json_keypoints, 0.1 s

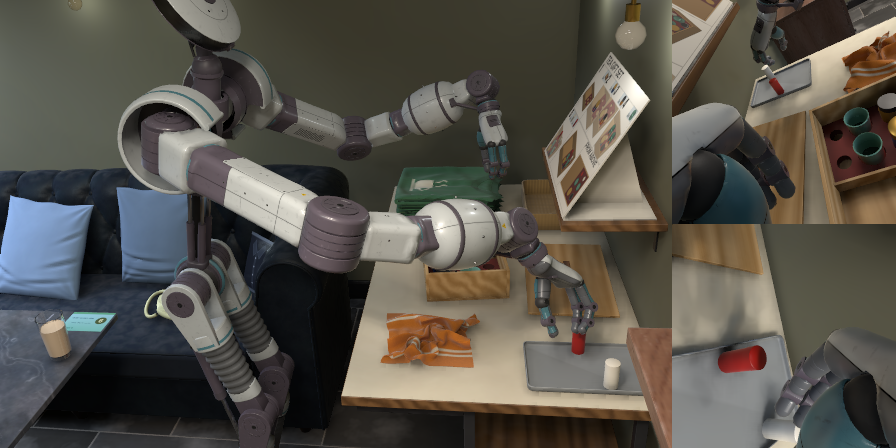R 866 -228 124, 12 -51 -85, 86 48 -17, 43, tips 21 26 153, 30 90 154, 6 90 154. L 716 378 254, 0 0 -100, -37 93 0, 30, tips 21 -33 153, 30 -83 155, 6 -83 155. Base. Camera 677 -1515 1025, -21 87 -44, 98 18 -9
{"right": {"points": [850.9, -165.9, 226.1, 838.5, -242.8, 129.5, 893.0, -212.3, 118.9], "thumb": [21.3, 26.0, 153.1], "index": [29.8, 89.8, 154.2], "middle": [5.9, 89.7, 154.1]}, "left": {"points": [716.6, 378.1, 373.8, 707.2, 401.2, 253.8, 725.8, 355.1, 253.7], "thumb": [21.4, -33.2, 153.1], "index": [29.8, -83.4, 154.8], "middle": [5.9, -83.3, 154.5]}, "base": [0.0, 0.0, 0.000]}

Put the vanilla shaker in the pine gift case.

{"right": {"points": [878.8, -193.6, 219.3, 871.1, -272.8, 124.1, 923.5, -238.6, 112.6], "thumb": [21.4, 25.7, 153.1], "index": [29.8, 90.0, 154.3], "middle": [5.9, 89.3, 153.5]}, "left": {"points": [716.6, 378.3, 373.5, 707.1, 401.5, 253.5, 725.8, 355.1, 253.5], "thumb": [21.5, -33.0, 153.1], "index": [29.8, -83.6, 154.8], "middle": [5.9, -82.6, 154.5]}, "base": [0.0, -0.1, 0.000]}
